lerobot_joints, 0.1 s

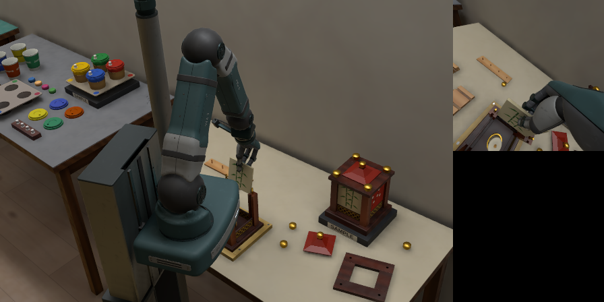R joints -87 26 128 6 22, 57 423 229, -24 -25 -94, 35 88 -32, 2, tips 16 36 125, 25 53 126, 7 54 125. Torso joints 753. Base. Camera 586 -944 1361, -32 75 -59, 94 34 -7
{"j1.pos": -86.7, "j2.pos": 26.4, "j3.pos": 128.5, "j4.pos": 5.8, "j5.pos": 22.1, "grip.pos": 2, "thumb_x.pos": 15.9, "thumb_y.pos": 36.1, "thumb_z.pos": 124.7, "index_x.pos": 25.1, "index_y.pos": 52.9, "index_z.pos": 125.9, "middle_x.pos": 6.7, "middle_y.pos": 53.6, "middle_z.pos": 125.3, "t1.pos": 753.2, "forward.pos": 0.0, "left.pos": 0.0, "turn_left.pos": 0.0}

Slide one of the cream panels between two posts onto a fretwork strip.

{"j1.pos": -87.3, "j2.pos": 25.5, "j3.pos": 132.4, "j4.pos": 0.0, "j5.pos": 20.9, "grip.pos": 0, "thumb_x.pos": 16.1, "thumb_y.pos": 42.9, "thumb_z.pos": 123.1, "index_x.pos": 24.2, "index_y.pos": 49.8, "index_z.pos": 124.9, "middle_x.pos": 6.2, "middle_y.pos": 51.1, "middle_z.pos": 124.8, "t1.pos": 753.1, "forward.pos": 0.0, "left.pos": 0.0, "turn_left.pos": 0.0}
